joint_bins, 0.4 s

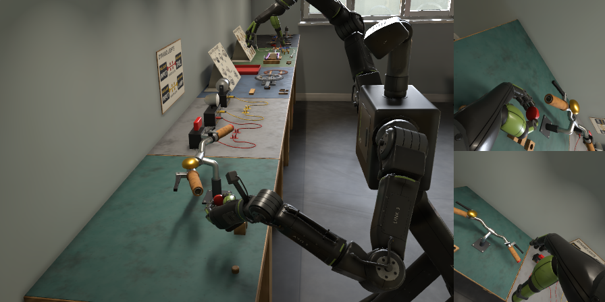R joints -13 133 57 87 117 -90 33, 404 -280 517, 0 0 -100, 100 0 0, 96, tips 15 -12 123, 21 106 124, 4 106 125, -13 107 122, -28 104 102. L joints 16 45 -2 109 78 -60 88, 516 227 167, 24 -96 -14, -77 -28 57, 23, tips 14 -27 124, 24 -64 125, 6 -65 125, -11 -43 56, -22 -42 52. Torso joints 429. Base. Camera 340 1322 765, 12 -92 -37, -99 -12 -4

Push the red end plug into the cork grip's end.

128 128 128 128 128 128 128 255 128 128 128 128 128 128 128 128 128 128 128 128 128 128 128 148 109 118 100 123 136 141 21 128 128 128 128 128 128 128 128 128 128 128 128 128 128 128 128 128 128 128
